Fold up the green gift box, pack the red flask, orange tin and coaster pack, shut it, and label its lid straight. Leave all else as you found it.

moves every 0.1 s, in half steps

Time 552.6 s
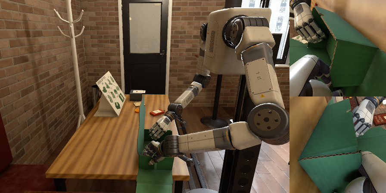C519 R512647489433574490488476404006t511532624i520551623m504555624r488557622l473560610e595581572 L505644432442581509484500401000t515457622i520445624m504445624r487447622l472445609e585561367

R504552508
R504554508507494510500
R502556507512494511500
R502556507513494512500
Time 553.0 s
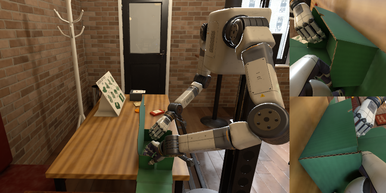C519 R512647490433574492488479403006t511532624i520551623m504555624r488557621l472560610e596581571 L505644432442581509484500401000t515457622i520445624m504445624r487447622l472445609e585561367

R504556505513494512500
R504556505514496511500
R502556504515496514500
R502556504515498514500
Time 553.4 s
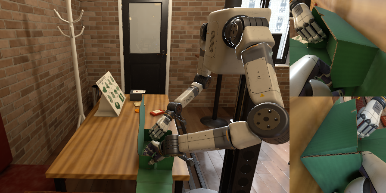C519 R512647490435576495490485402005t511533624i520552623m504555624r488556621l472558609e596582570 L505644433442581509484500401000t515457622i520445624m504445624r487447622l472445609e585561367

R494504498500500500500 L494504498501500498500
R494502498498500499500i500496498
hold
Rt506519493
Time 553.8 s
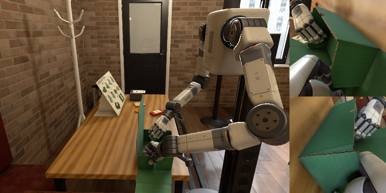C519 R511647489438578496490486401005t511534624i520553624m504556624r488557621l473559609e595582570 L504644432442581509484500401000t516457622i520445625m504445624r487447622l472445609e585561367

hold
Rl499497499
Rt505517494
Rt504514496i500497499
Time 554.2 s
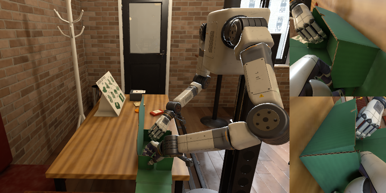C519 R511647489437577496490486401006t511534624i520554624m504556624r488557621l472559609e595582570 L505644432442581509485500401000t516457622i520445625m504445624r487447622l472445609e585561367

Rt504511497i500499500m501500500r500498499
Rt503509497m500501500l499498500
R500504500499500504500t503509498i500499500
Rt502508498i500500499m500501500r500499500
Rt502507498l499497499
hold
Ri500500501r500498499 Lt504478490i500518491
Rt504507498l500498500
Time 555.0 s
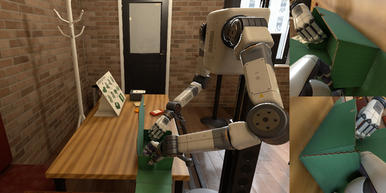C519 R511647489436577496490486402007t512533624i520554624m504557624r487557622l473558609e595582570 L505644432442581509484500401000t515457622i519445624m504445624r487447622l472445609e585561367

Rm500501500
Rr500499500 L497500500500500497500i503521490
Rl499497499 L496500499499500494500
L496498499499500494500
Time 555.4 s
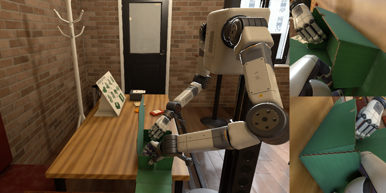C519 R511647489436577495490486402008t512533624i520554625m504558624r487557622l473559610e595582570 L505644432444582509484500401000t515457623i519445624m504445624r487447622l472445609e584561367

L496498499499500494500i501519491
L494498501499500494500
hold
Ri500501500 Li502521490
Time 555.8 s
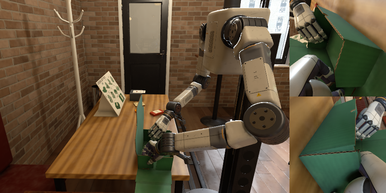C519 R511647489436577495490486402008t512533624i520554625m504558624r487557622l473558610e595582570 L504643432447584509484500401000t515457622i517445624m504445624r487447622l472445609e582560367

hold
Li501520491
Li498516493
Lt502478489i497514494
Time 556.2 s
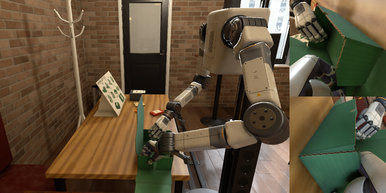C519 R511647489436577496490486402009t512533624i521555625m504558624r487557622l473558610e595582570 L504643432446584509484500401000t517458623i523445625m504445624r487447622l472445609e582560367

hold
Lt502477489i498518492m501504499r501504498l500502500
hold
L502502501500500497500i496517493
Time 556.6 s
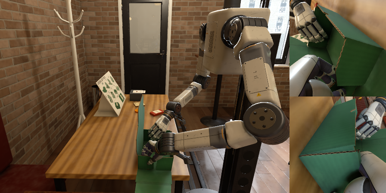C519 R511647489436577496490486402009t512533624i521555625m504558624r487557622l473558610e595582570 L504643432446584508485500401000t519458623i528446625m504446624r487448621l472447609e582560367

L502502501501500496500i493511495
L499500502499500494500t500475488i493512494
L497500500499500494500t501477489i496518492
Li497521491m500506498l500501500
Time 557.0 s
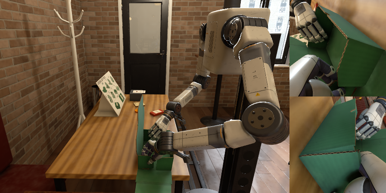C519 R511647489436577495490486402009t512533624i521555625m504558624r487557622l473558610e595582570 L504643432449586508484500401000t517456623i520443625m504445625r487448621l472447609e581560367

L498500499i499523489
hold
Lt500477489i498520491
Li497518492m500504498
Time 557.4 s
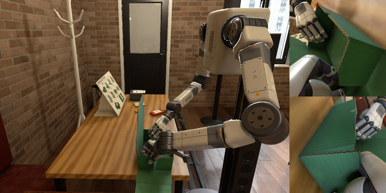C519 R511647489436577495490486402009t512533624i521555625m504558624r487557622l473558610e595582570 L504643432449586508484500401000t518457623i521445625m504446625r487448621l472448609e581560367

Li498520491
Li501522489m500505497
Rt503510497i500498499m500499500r500498499 Li498520490
R499504502501500506500t504520493i500493497m500497499r501497499
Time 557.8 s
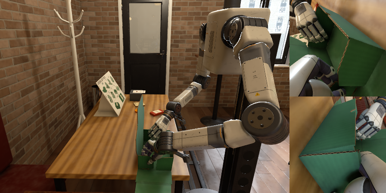C519 R511647489436577495490486402008t512533624i520555624m504558624r487557622l473558610e595582570 L504643432449586508484500401000t517458623i522445625m503446625r487448621l472448609e581560367

R496502502503500510500t506530488i500488495m500494498r501496498 Lt500475488i497518491r500503499
R496502502504500511500t506531487m500494498l499497499 Lt498475488i495515493m501504498
R494500501503498512500i499489495 Li493512495
R492500501505498514500t504530486l499496499 Lt497473487m501503499
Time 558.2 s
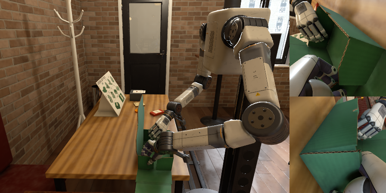C519 R510646489433574497491488401004t514535624i522553624m504555624r488557621l474558609e597582569 L504642432449586508485500401000t518458624i523445625m504446624r487448622l472448609e581560367

R489500502504498515500 Li496518491
R490500503i499488495 Lt500476488i498521490m500505498
hold
Rm500495497 Li496519491
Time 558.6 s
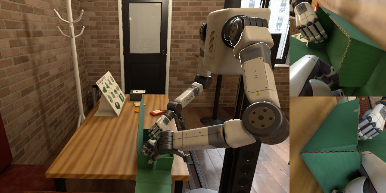C519 R510646490431573498492489401004t515535624i522553624m504555624r488557621l474558609e597582568 L504642432449586509484501401000t516457623i520445625m504446625r487448622l472448609e581560366

Rt502529486 Li499521490
Li501523489
hold
hold
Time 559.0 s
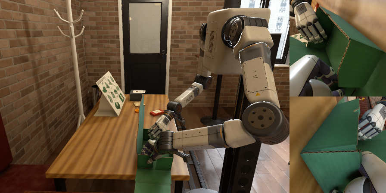C519 R510646490431573498492489401004t515535624i522553624m504555624r488557621l474558609e597582568 L504642432449586508484501401000t515457623i520445625m504446625r487448622l472448609e581560367

Li499521489
hold
R494510501
R493518502 Li497519491r501502499
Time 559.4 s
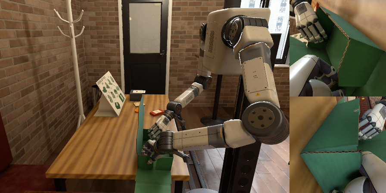C519 R509646489431573498491489401004t515535624i522553624m504555623r488557621l474558609e597582568 L504642432449586508485500401000t516458623i523446625m504446625r487448622l472448609e581560367

R495524504
R495530504t504530486
R496536505
R496540505
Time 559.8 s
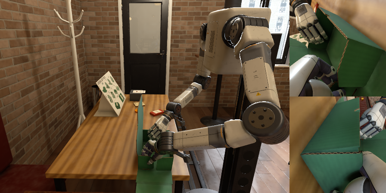C519 R509647489433574497491488401004t514535623i522552624m504555623r488557621l474558609e595582568 L504643432449586508485500401000t516458623i523445625m504447625r487449621l472448609e581560367

hold
R495540506
hold
hold
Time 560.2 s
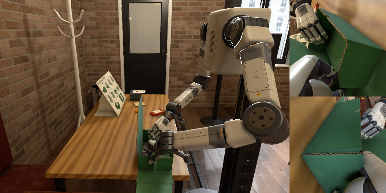C519 R509647489433574497491488401004t512535623i522552624m504555623r488557621l473558609e594582568 L504643432449586508485501401000t517458623i523445625m504447625r487449621l472448609e581560367

hold
hold
R495526506
R494516505
R492506504502496514500 Lt500474487i497520490r500501500
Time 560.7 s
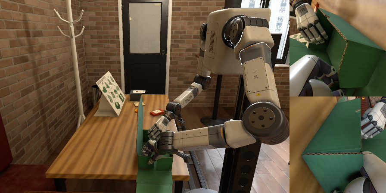C519 R509647489433574498491489401004t513535623i522553624m504555623r488557621l473558609e595583568 L504643432449586508485501401000t517458623i523445625m504447625r487449621l472448609e581560367

R492498504
R492498501
R494500501 Li500522489m501505497
R497500500
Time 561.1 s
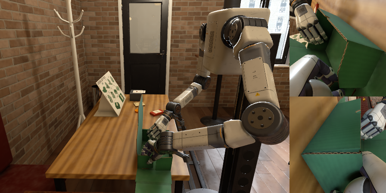C519 R509646489431573498492490401004t513535623i522553624m504555623r488557621l473558609e595583568 L504642432449586508484501401000t515457623i519445625m504446625r487448622l472448609e581560366

hold
hold
B500499500
B500492500
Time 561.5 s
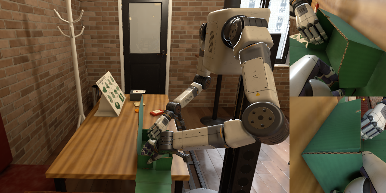C519 R509646489431572498493490401004t513535623i522553624m504555623r488557621l473558609e596582568 L504642432449586509485501401000t515457623i520445625m504446624r487449622l472448609e581560367

B500479500
B500468500
B499467500
B499478500
